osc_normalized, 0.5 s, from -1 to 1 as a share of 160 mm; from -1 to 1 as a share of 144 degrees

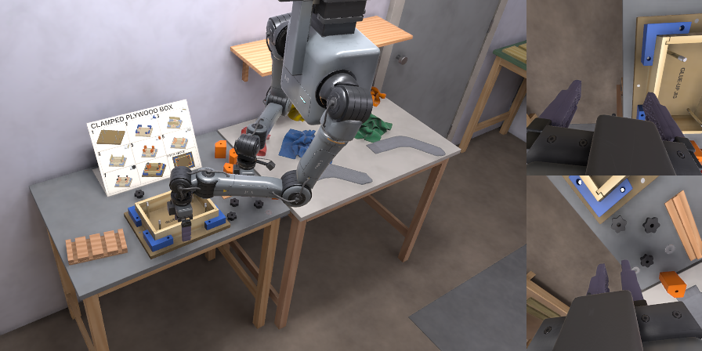R 231 -19 167, 0 0 -100, -23 -97 0, 22. L 491 99 166, 0 0 -100, 0 -100 0, 94. Base. Camera 748 1281 1420, -32 -70 -64, -93 34 8

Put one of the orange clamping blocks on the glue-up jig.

[0.000, 0.000, 0.000, 0.000, 0.000, 0.000, 0.53, 0.000, 0.000, 0.000, 0.000, 0.000, 0.000, -1.00, -0.193, 0.029, -0.119]
